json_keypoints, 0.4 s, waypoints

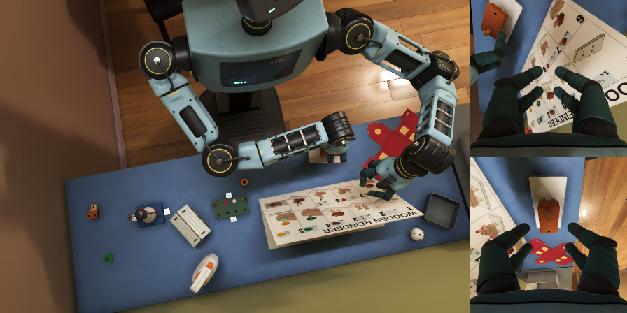R 308 231 858, 4 27 -96, -99 16 0, 55, tips 18 -36 131, 19 36 131, -19 36 131, -19 -36 131. L 450 267 968, 16 -22 -96, 86 51 3, 17, tips 18 17 131, 19 -16 131, -19 -17 131, -19 16 131. Base. Camera 466 -126 1869, -18 4 -98, 18 98 0
{"right": {"points": [303.0, 198.1, 973.7, 345.5, 224.8, 858.4, 271.3, 237.1, 858.4], "thumb": [18.5, -35.7, 130.9], "index": [18.6, 35.7, 131.1], "middle": [-18.6, 35.7, 131.1], "ring": [-18.6, -35.7, 131.1]}, "left": {"points": [430.2, 293.4, 1083.2, 465.4, 276.4, 968.3, 433.7, 257.3, 967.4], "thumb": [18.4, 16.8, 130.9], "index": [18.6, -16.4, 131.1], "middle": [-18.6, -16.6, 131.3], "ring": [-18.6, 15.9, 131.1]}, "base": [0.0, 0.0, 0.000]}

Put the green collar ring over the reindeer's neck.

{"right": {"points": [303.0, 198.1, 973.6, 373.4, 220.2, 858.3, 243.4, 241.7, 858.4], "thumb": [18.4, -65.8, 130.7], "index": [18.6, 65.9, 130.8], "middle": [-18.6, 65.9, 130.8], "ring": [-18.6, -65.9, 130.8]}, "left": {"points": [430.1, 293.4, 1083.2, 465.4, 276.4, 968.3, 433.8, 257.5, 967.3], "index": [18.6, -16.4, 131.4], "middle": [-18.6, -16.7, 131.3], "ring": [-18.6, 16.9, 131.2]}}
